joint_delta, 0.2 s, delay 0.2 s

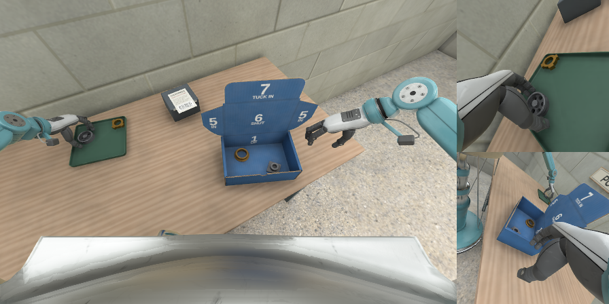R joints 31 57 -29 97 94 -75 -61, 424 -294 123, 0 2 -100, 17 98 2, 60, tips 15 10 124, 21 84 126, 4 85 125. L joints 43 58 -51 48 104 -35 -44, 519 554 20, 3 -1 -100, -99 14 -3, 67, tips 15 -6 125, 21 -88 126, 4 -88 125. Torso joints 355. Base. Head 0 60. Camera 119 0 594, 50 0 -87, 0 -100 0

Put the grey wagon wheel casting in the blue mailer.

R500500500500500500500501t500500500i500500499m500500500 L500500500500500500501489t500494500i500503500m500508500 B500500500 E499500
